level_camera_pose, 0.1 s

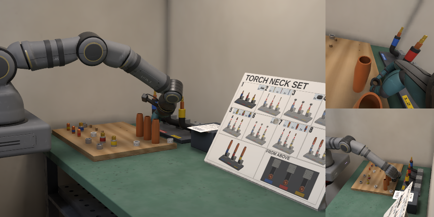R -42 367 1529, -42 91 5, 11 0 99, 11, tips 14 22 104, 13 54 105, 6 37 57. Base. Camera 396, 0 18 98, 100 -1 0
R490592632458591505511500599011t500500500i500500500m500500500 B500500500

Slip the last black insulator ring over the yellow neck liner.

R490589632458591505512500599000t500511497i502490497m500500499
